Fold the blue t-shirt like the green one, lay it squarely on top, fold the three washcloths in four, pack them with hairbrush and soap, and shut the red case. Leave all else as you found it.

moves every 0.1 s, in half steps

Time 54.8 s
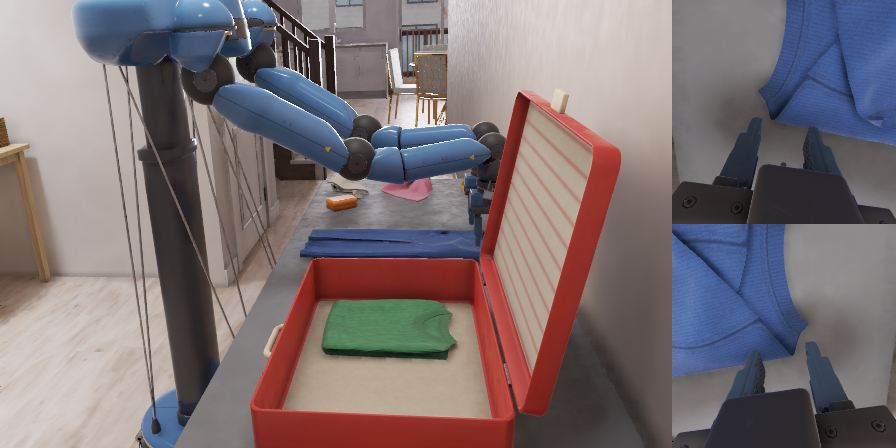C519 R588633593500600500599500488044e508575586 L593633633500600500401500512044e517573660

hold
hold
R498506501 L500506500
R500510500 L500510500
R499514498 L500514497
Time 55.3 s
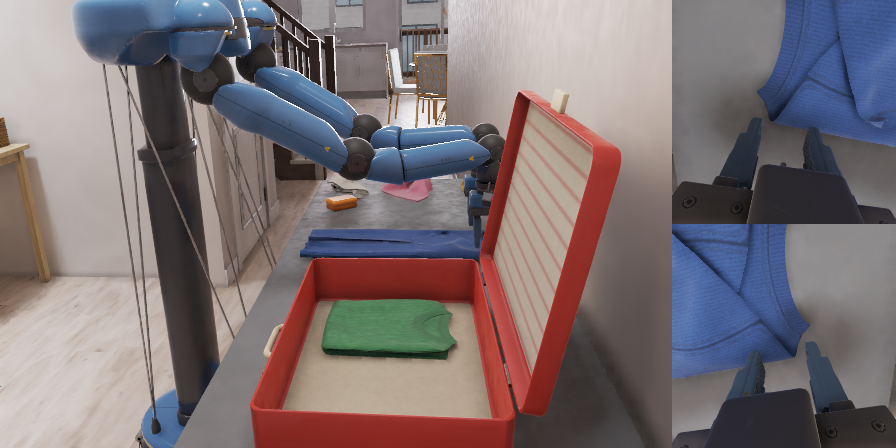C519 R588635593500600500599500488044e508575586 L593635633500600500401500512044e517573659

R499518498 L500518497
R499522498501500502500 L500520497
R502520499 L502518496
R502516499 L503516498497500500500
R500512500 L502512499
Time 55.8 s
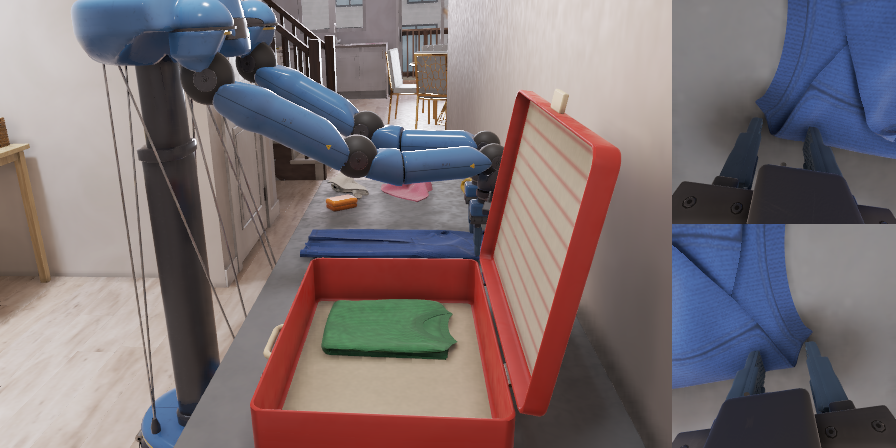C519 R588640592499600500599501488044e509573585 L593640632500600500401500512044e518571659

L500506500500500500500
hold
hold
hold
hold
R499504498 L500504500
